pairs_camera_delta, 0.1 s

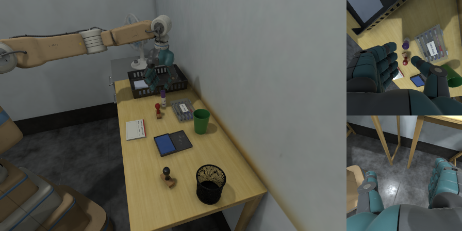R -355 602 281, 67 25 70, 54 49 -69, 156, tips 0 -96 181, 43 93 184, 14 93 184, -14 93 184, -43 93 184. L -62 -161 932, -6 77 64, 97 18 -14, 38, tips 0 33 180, 43 -30 183, 14 -30 183, -14 -30 183, -43 -30 183. Camera 614, -4 -78 -63

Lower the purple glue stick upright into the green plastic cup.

R: position x=+0 y=+1 z=+0 rotation rx=+0.0 ry=+0.0 rz=+0.0 | L: position x=+3 y=+3 z=+15 rotation rx=+0.1 ry=+0.1 rz=-0.1 grip=+1 thumb thumb_x=+0 thumb_y=+1 thumb_z=+0 index index_x=+0 index_y=-1 index_z=+0 middle middle_x=+0 middle_y=-1 middle_z=+0 ring ring_x=+0 ring_y=-1 ring_z=+0 little little_x=+0 little_y=-1 little_z=+0
